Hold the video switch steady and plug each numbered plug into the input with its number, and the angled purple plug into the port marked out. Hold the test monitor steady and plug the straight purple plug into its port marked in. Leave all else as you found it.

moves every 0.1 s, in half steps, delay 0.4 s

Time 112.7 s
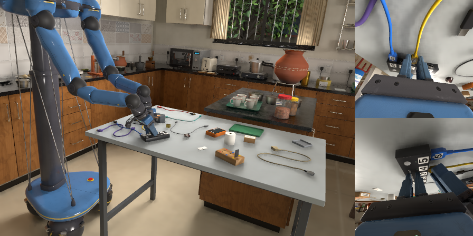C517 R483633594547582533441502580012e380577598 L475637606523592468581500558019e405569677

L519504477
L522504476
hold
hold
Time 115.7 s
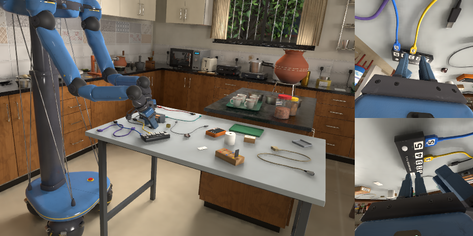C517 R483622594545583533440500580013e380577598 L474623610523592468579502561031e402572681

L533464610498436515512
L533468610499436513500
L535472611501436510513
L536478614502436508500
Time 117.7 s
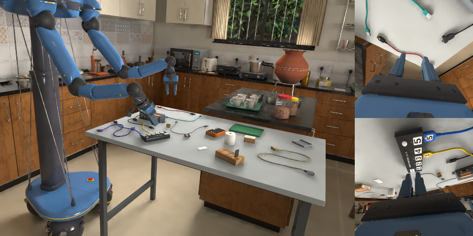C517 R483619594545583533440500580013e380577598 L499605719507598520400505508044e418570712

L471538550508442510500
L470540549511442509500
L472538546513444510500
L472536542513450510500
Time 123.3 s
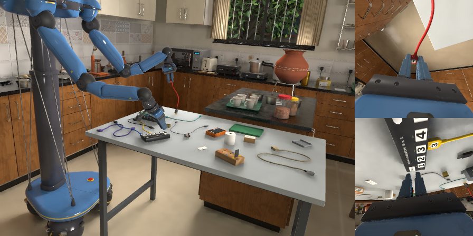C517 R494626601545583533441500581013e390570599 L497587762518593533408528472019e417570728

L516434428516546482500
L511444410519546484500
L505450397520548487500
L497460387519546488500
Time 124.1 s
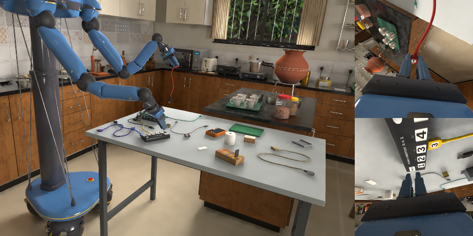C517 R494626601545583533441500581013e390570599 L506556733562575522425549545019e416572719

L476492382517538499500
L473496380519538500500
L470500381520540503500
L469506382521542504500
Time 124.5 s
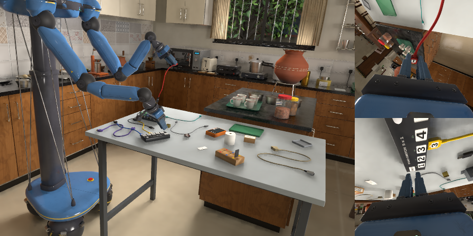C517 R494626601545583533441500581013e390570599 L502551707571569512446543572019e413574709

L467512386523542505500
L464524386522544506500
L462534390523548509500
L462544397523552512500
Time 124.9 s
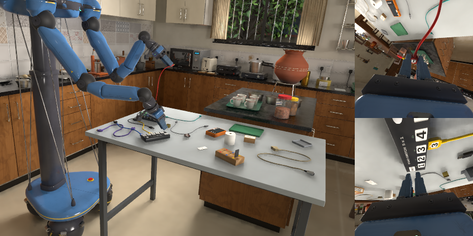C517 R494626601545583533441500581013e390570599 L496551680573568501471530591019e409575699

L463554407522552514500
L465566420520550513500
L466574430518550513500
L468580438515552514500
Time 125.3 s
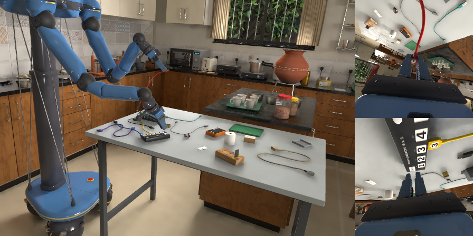C517 R494626601545583533441500581013e390570599 L488557655567573489504512599019e405575690

L471586447512552515500
L470594453511550516500
L474598458509548515500
L485602463505542510500
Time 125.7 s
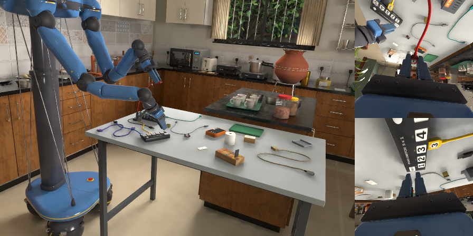C517 R494626601545583533441500581013e390570599 L480573637553582477541499591019e401576688

L497608467502534508500
L511608474501520506500
L526604481501508503500
L530596486
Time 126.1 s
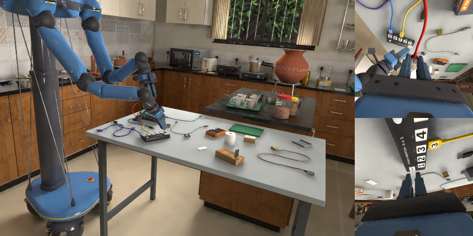C517 R494626601545583533441500581013e390570599 L475594627533589468572498569019e399577689

L531584488
L523562493
L517538496
L510518499
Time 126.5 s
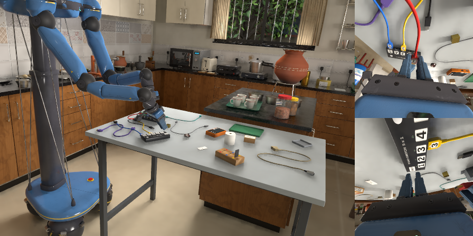C517 R494626601545583533441500581013e390570599 L478618621524591466581500558019e400577689

hold
hold
hold
hold
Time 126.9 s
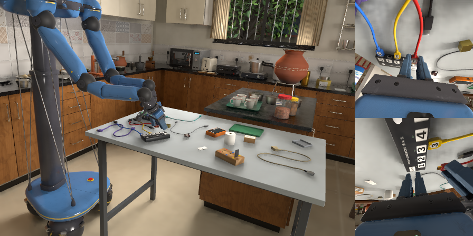C517 R495626601545583533441500581013e390570599 L482631619525591466581500558019e403574687

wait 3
R501514498500504500500 L502508497
R502528497500506500500 L504516493500502500500
R500532496 L505518491
R499526497500502500500 L507520493500502500500
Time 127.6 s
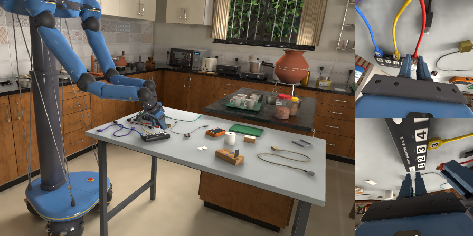C517 R494626601545583533441500581013e390570599 L482631619525591466581500559019e403574686

R498522499 L507520493500502500500
R497518501 L507514493500502500500
R496524500 L503508495
R493530500
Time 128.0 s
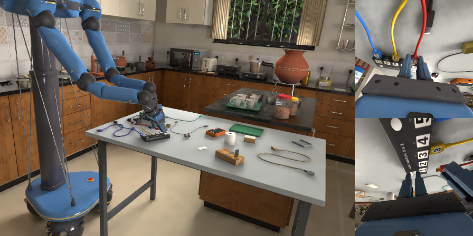C517 R495631600546583532443500582013e391570599 L483634618525591465581500558019e405573685

R493532500
hold
hold
hold
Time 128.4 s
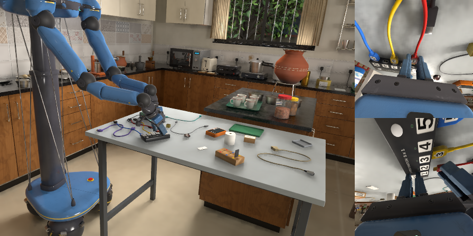C517 R495633600547582532444501583012e391569599 L484637616524591465582500557019e407570683

hold
L507506497
L509506496
hold
hold
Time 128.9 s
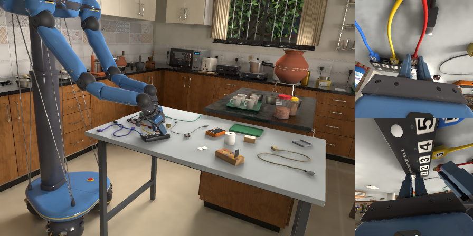C517 R495633600548582532444501583012e391569599 L484637616524590465582500557019e407571683

L504504498
hold
hold
hold
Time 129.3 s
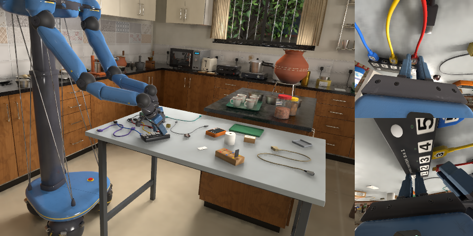C517 R495633600548582532444501583012e391569599 L485637616524591465582500557019e408570683

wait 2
L505504496500500500500
L506502494498502499500
L508502491
L510504492500500500500
L510504492
L509502489
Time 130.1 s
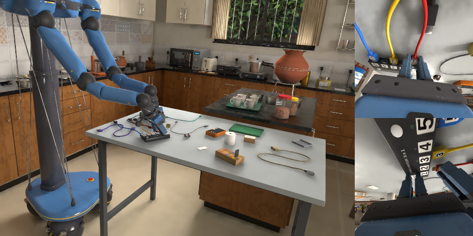C517 R495633600548582532444501583012e391569599 L485637616524590465582500557019e408570683

L509502489
L511504490
L512504488
L511502486
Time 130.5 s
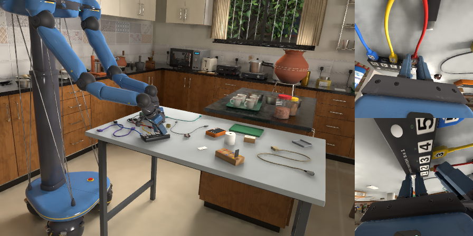C517 R495633600548582532444501583012e391569599 L486637615525590464583500556019e409569682

R494532501500500504500 L515502483
L516502482
hold
hold
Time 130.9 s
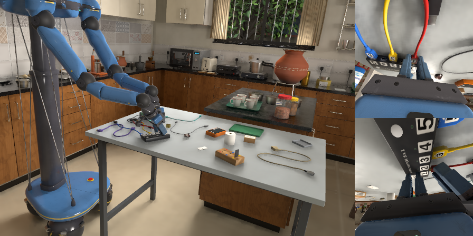C517 R495633600548582532444501583012e391569599 L487637613524590465583500556019e411567680

L507502493
L503502499
L500502504
L496502507
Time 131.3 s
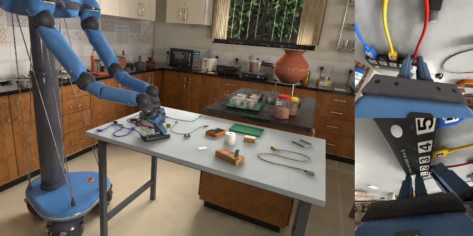C517 R495633600548582532444501583012e391569599 L487637612524591465583500556019e412564679

L495502509
R494532499
hold
hold
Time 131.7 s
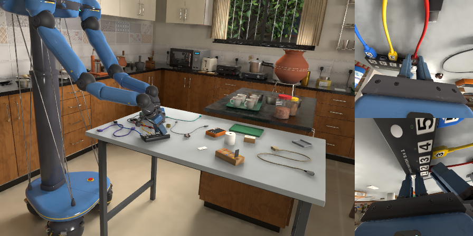C517 R495633600548582532444500583012e391570599 L487637612525590464583499556019e411566680

L501502503
L503502499502500501512
L503502499
L503502499501500503500
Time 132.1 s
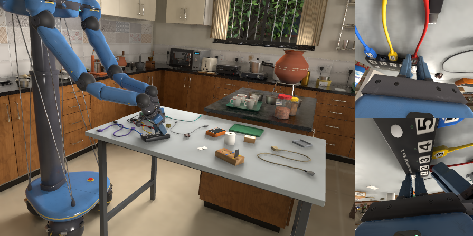C517 R495633600548582532444500583012e391570599 L487637613526590464583499556019e410567681

hold
hold
hold
R494530501
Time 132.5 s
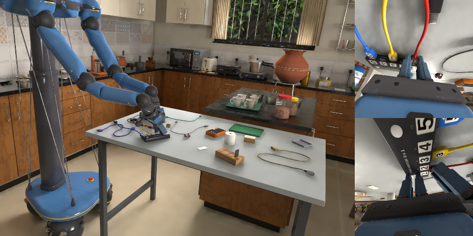C517 R495633600548582532444501583012e391569599 L487637613526590464583499556019e410567680

R497516501
R499498502 L503500499
R500472500 L500486504
R499444502497498501500 L493466512
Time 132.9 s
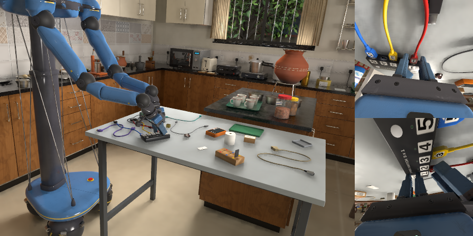C517 R495633600548582532444501583012e391569599 L487637613525590464583500556031e411567680

R481428505489490498500 L487444518
R461428509482478496500 L488432523
R442448514473464495500 L499444544
R428470514465456495500 L509464562
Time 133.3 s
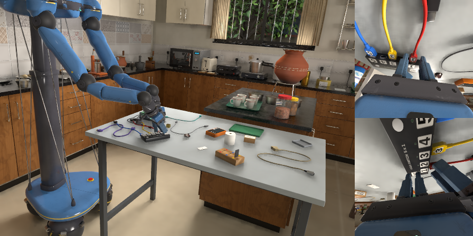C517 R495629600546583532444500583013e390570599 L487635613524590464583500556031e410568681

R422480513463452496500 L512484557
R420482512463450496520 L510496541
R417484510463448496500 L507500523
R412486509464448497532
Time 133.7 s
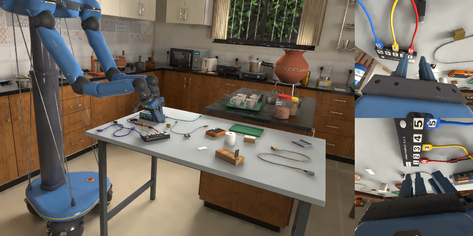C517 R485616602543586526428515568013e384575602 L486622621525590464583500556031e406572686

R408490509466448498500
R406492508466446498500
R400494509466444498500
R397496511468444499500
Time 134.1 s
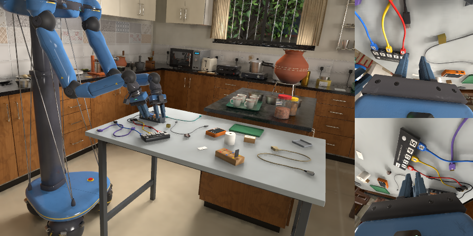C517 R467612605539591516410533530013e371582606 L488621629524590464583500556031e405575691

R394500512468444502500
R392504511468444502500
R394512512469444500500
R400520514470444503500
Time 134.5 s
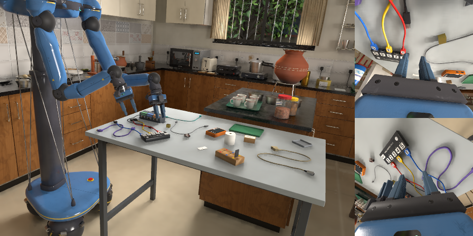C517 R445610607536593508409537483045e354587610 L488621629524590464583500556031e405575691

R410532513469444504500
R421542510470446503500
R435550507472450504500
R447550505476458504500
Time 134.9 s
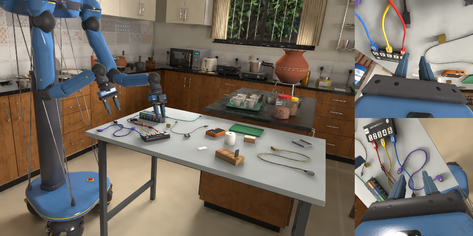C517 R422611609534594500426527439045e332589612 L488621629524590464583500556031e405575691

R463540503483470504500
R476526501489480503500
R488512500494490501500
R497504501 L500500500
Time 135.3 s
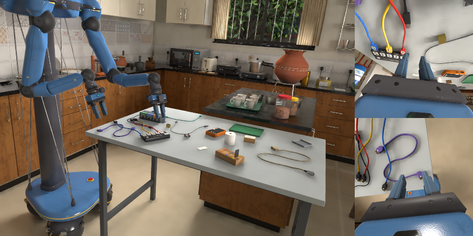C517 R406621611533594492456507411045e311586610 L488621629524590464583500556031e405575691

hold
hold
hold
hold
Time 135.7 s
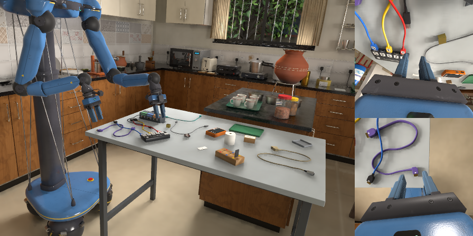C517 R401625612533594489468500405045e304583608 L488621629524590464583500556031e405575691

L497498501
L496496502
hold
hold
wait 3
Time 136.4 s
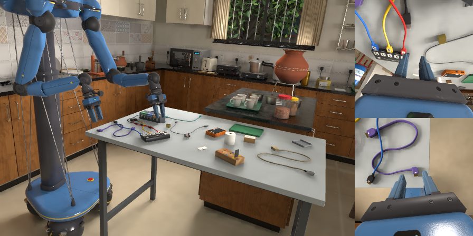C517 R401626612533594489468500405045e304583608 L487620629524590464583500556031e405575691

R511486497504510498500 L497508486
R523470493509520496500 L493518470
R541454487517532496500 L491528457
R556446485524544496497 L489534449502500501500
R572446486528552493500 L492530455
R582454485530554493500 L496520469
R593468487533554497500 L498508485
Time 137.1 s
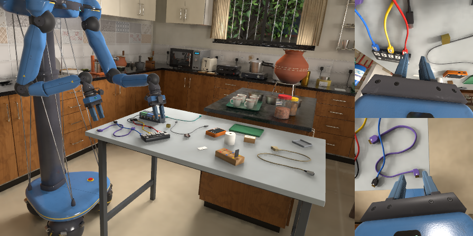C517 R404622611533594490461504408045e307585609 L487623626524590464583500556031e405574689

R602478490534554498471 L498502496
R610488493534554498500
R615494493534554498500
R615496496535552500500
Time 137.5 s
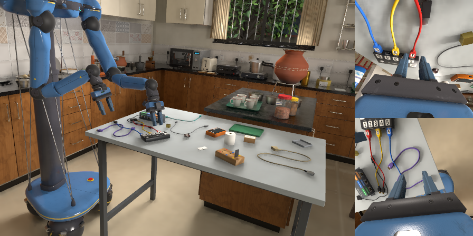C517 R419611608535594497431524432041e325589612 L485629616524591465583500556031e407571684

R614498495537552501500
R609502494537552504500
R604506496537552504500
R595514495537550504500
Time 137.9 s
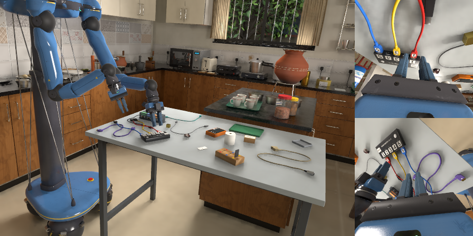C517 R443608606537593507411537475012e350588610 L485629616524591465583500556031e406571684

R585526491536552506500
R577540489535552508500
R570550489535552508500
R560554490534548507500
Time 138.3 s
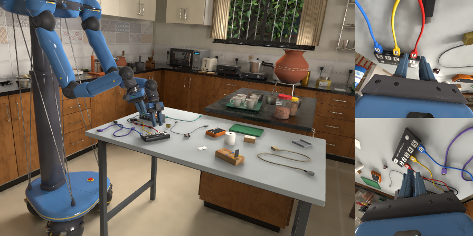C517 R468609604539590518409534522012e371582606 L485629616524591465583500556031e406571684

R548554490529542506500
R534544490520530505500
R522530495512520503500
R510514499506510501500
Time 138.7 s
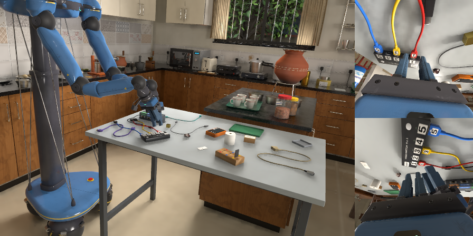C517 R486617602542587527425516564012e384575602 L485629616524591465583500556031e406571684

hold
R497502501
hold
hold
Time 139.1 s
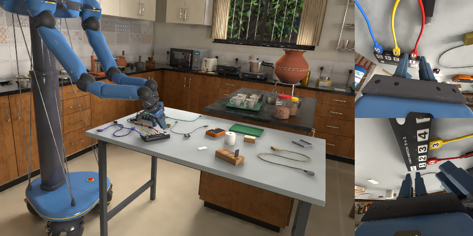C517 R495626600545583531442501582012e390570599 L485629616524591465583500556031e406571684

hold
hold
hold
hold
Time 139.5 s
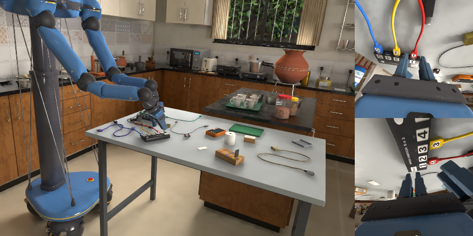C517 R495627600546583531443500582012e391570599 L485629616524591465583500556031e406571684

R500514500501500498500 L502508497
R500528500501502498500 L505518491
R498530499 L506524490
R497526501 L508524491
R497522501 L508522491
R497518501 L505516491500500500469
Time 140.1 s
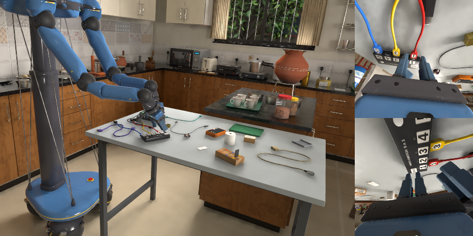C517 R495629600546583531443500582012e391570599 L485631615524591465583500556031e407571684

R494526501 L503510495
R494532501 L504506498
R494534501
hold
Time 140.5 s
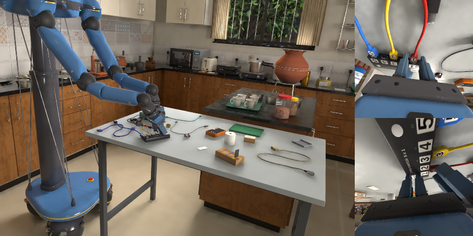C517 R495633600547582531444500583012e391570599 L487636613524591465583500556031e410568681

hold
hold
hold
hold
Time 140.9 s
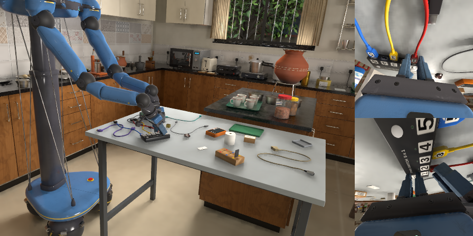C517 R495633600548582531444501583012e391569599 L486636613524590465583500556019e411566680

L506504494
L507504493
L509504489
R493534503 L511504486
L512504484
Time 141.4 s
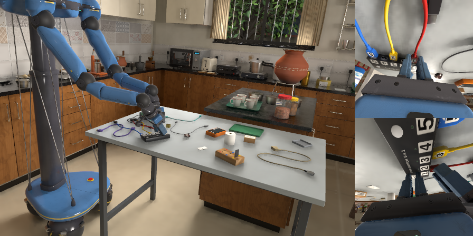C517 R495633600548582531444501583012e391569599 L486636613524591465583500556019e411567680

L515504483
L513504482
hold
L509504489
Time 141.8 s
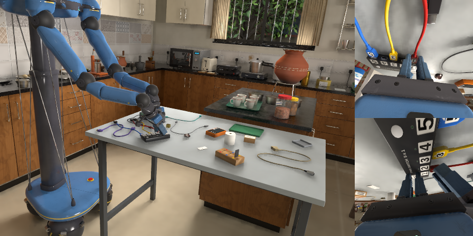C517 R495633600549582531444502583012e391569599 L487636613523591466582500557019e412565679

L506504494
L504504498
L502504497
hold
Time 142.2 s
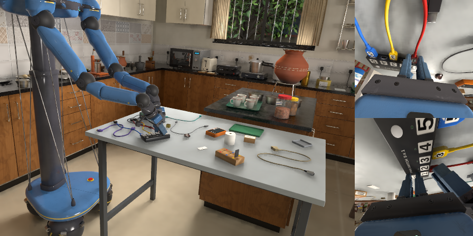C517 R495633600549582531444502583012e391569599 L487636613523591466582500557019e412564679

hold
L499504502
L496502507
L493502512
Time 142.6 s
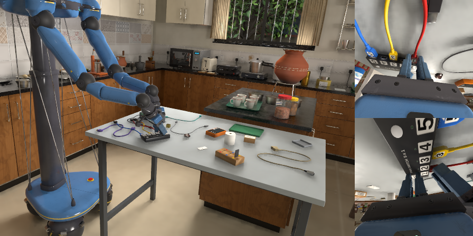C517 R495633600548582531444501583012e391570599 L487636613524591465582500557019e411566680

L488504516
hold
hold
hold
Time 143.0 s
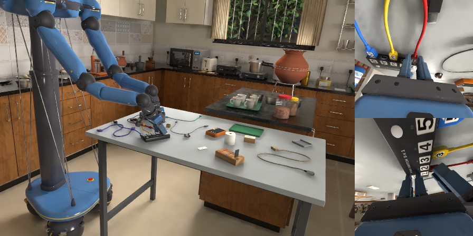C517 R495633600548582532444500583012e391570599 L487636613525590464582499557019e410567681

hold
hold
hold
L507504500
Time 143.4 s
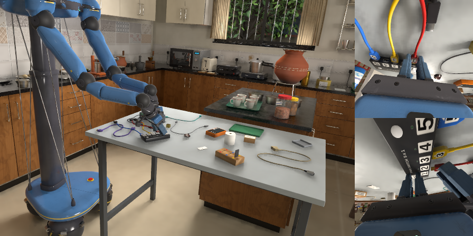C517 R495633600549582531444501583012e391569599 L484636615524590465583500556019e408569682

L511506497
L509508496
hold
hold
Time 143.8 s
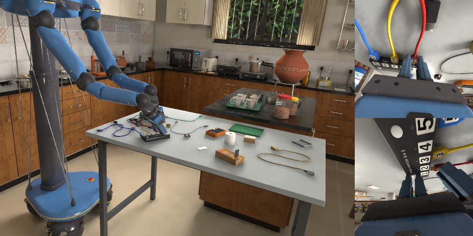C517 R495633600549582531444501583012e391570599 L485636615524591465583500556019e408569682

hold
hold
hold
hold
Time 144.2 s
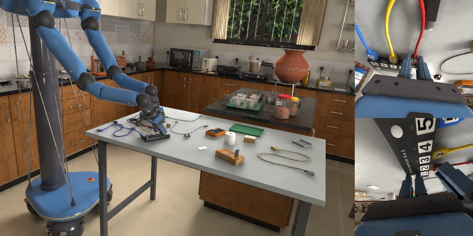C517 R495633600548582531444501583012e391570599 L486637615524591465583500556019e409568682

L506504499502500501500
L504504500502502504500
L505504496502502504500
L507504493
L510504492
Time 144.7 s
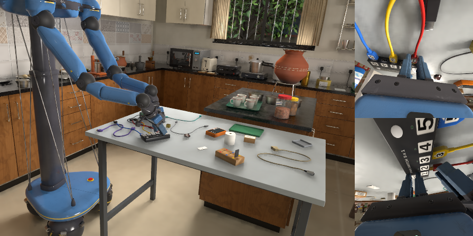C517 R495633600548582531444501583012e391570599 L485637615524591465583500556019e409569682

L510504492
L511502490
L513502487
L515502483
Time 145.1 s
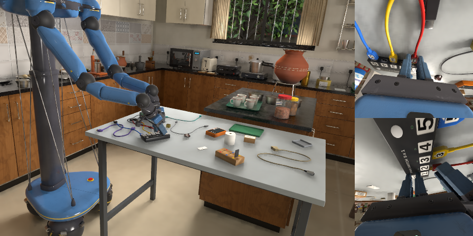C517 R495633600548582531444501583012e391570599 L486637615522591466583500556019e411567681

L517502480
L520502475
L522502471
hold
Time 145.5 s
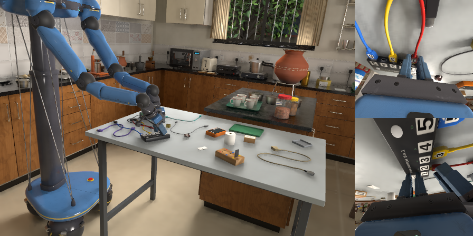C517 R495633600549582531444502583012e391569599 L486637614521592467583501556019e412565679

hold
L510500483
L507500488
L505502491
